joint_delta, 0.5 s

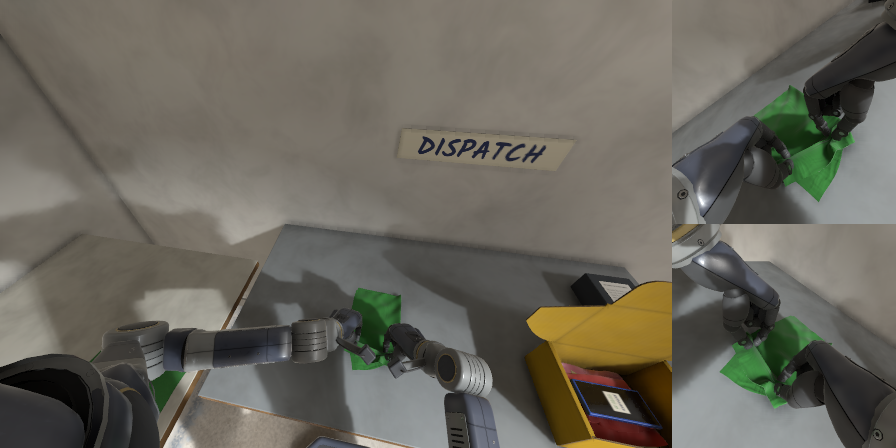R joints 25 -14 -28 111 17 -67 -16, 373 -76 20, -9 24 -97, 95 33 0, 0, tips 16 41 124, 16 56 125, 7 45 63, -10 43 56, -22 42 51. L joints 48 46 -116 108 10 -58 71, 388 12 26, -5 -20 -98, -96 26 0, 0, tips 16 -40 122, 17 -56 123, 7 -45 63, -10 -43 56, -22 -42 51. Torso joints 619. Base. Head 10 42. Camera 114 15 687, 73 13 -67, 17 -98 0

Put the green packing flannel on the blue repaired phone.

R496499504494501507497500t500512495i502490496m500500500r500500500l500500500 L499499501496500503499500t500498499i500503499m500500501r500500500l500500500 B500500500
